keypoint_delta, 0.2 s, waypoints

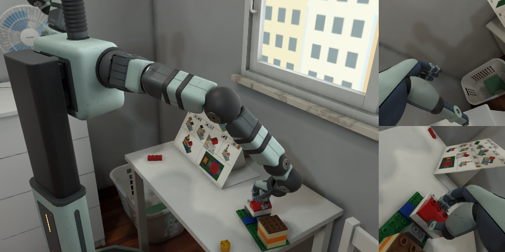R 219 705 885, -4 99 10, -29 -10 95, 23, tips 13 23 103, 20 59 105, 5 59 105, -8 34 53. L -481 325 1485, 0 100 0, -67 0 -74, 81, tips 13 10 103, 18 -89 104, 3 -90 105, -11 -90 102. Base. Camera 792, -1 43 90, 100 1 0

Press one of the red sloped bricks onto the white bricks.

R498506502494499516503502487t501505500i500497500m500497499r500500500 L502500500499499500499500500 B500500500
